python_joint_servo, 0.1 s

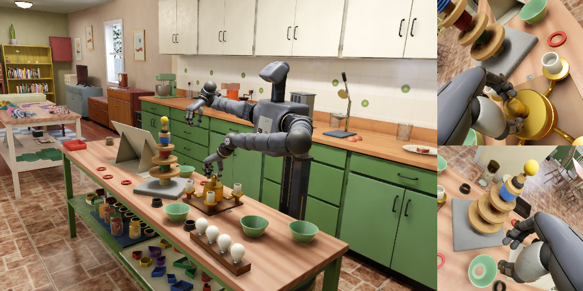R joints 102 65 -70 132 -96 88 -125, 429 -210 321, 0 0 -100, 98 21 0, 25, tips 15 27 125, 24 66 125, 6 67 125, -10 41 66, -22 39 59. L joints 93 55 -102 122 81 -44 9, 452 111 131, 0 0 -100, -49 87 0, 36, tips 16 -22 125, 24 -72 126, 7 -72 126, -10 -40 62, -22 -39 57. Torso joints 631. Base. Camera 1036 1418 663, -41 -88 -26, -91 41 3
right.servo_j([1.772, 1.142, -1.223, 2.301, -1.681, 1.534, -2.190])
right.gripper.move(0.025)
right.move_thumb(0.015, 0.027, 0.125)
right.move_index(0.024, 0.066, 0.125)
right.move_middle(0.006, 0.067, 0.125)
right.move_ring(-0.010, 0.041, 0.066)
right.move_little(-0.022, 0.039, 0.059)
left.servo_j([1.621, 0.956, -1.783, 2.125, 1.406, -0.769, 0.158])
left.gripper.move(0.036)
left.move_thumb(0.016, -0.022, 0.125)
left.move_index(0.024, -0.072, 0.126)
left.move_middle(0.007, -0.072, 0.126)
left.move_ring(-0.010, -0.040, 0.062)
left.move_little(-0.022, -0.039, 0.057)
torso.move(0.631)
base.move(0.000, 0.000, 0.000)

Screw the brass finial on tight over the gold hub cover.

right.servo_j([1.796, 1.144, -1.245, 2.297, -1.673, 1.527, -2.191])
right.gripper.move(0.024)
right.move_ring(-0.010, 0.041, 0.065)
right.move_little(-0.021, 0.039, 0.059)
left.servo_j([1.561, 0.945, -1.714, 2.229, 1.062, -0.930, 0.718])
left.move_thumb(0.016, -0.021, 0.125)
left.move_middle(0.007, -0.073, 0.125)
left.move_ring(-0.010, -0.040, 0.063)
left.move_little(-0.022, -0.039, 0.059)
torso.move(0.629)
